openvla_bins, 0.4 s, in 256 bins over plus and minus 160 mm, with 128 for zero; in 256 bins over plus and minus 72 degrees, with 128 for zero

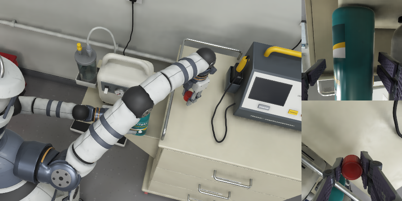R 148 -16 1049, -10 51 86, 53 75 -38, 33. L -67 86 1153, 97 16 20, 4 -87 50, 96. Camera 1132, 9 -50 -86

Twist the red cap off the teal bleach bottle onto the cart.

130 145 160 130 115 105 44 99 123 122 128 128 128 205
